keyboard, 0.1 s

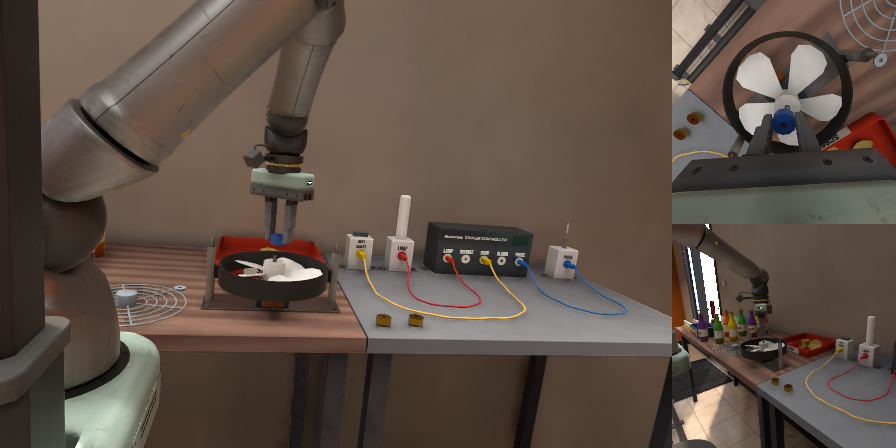R -90 192 858, 0 100 0, -90 0 43, 28. Base. Camera 1130, 2 18 98, 100 -9 0

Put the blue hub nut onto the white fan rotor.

> a1 f4 q2 x28
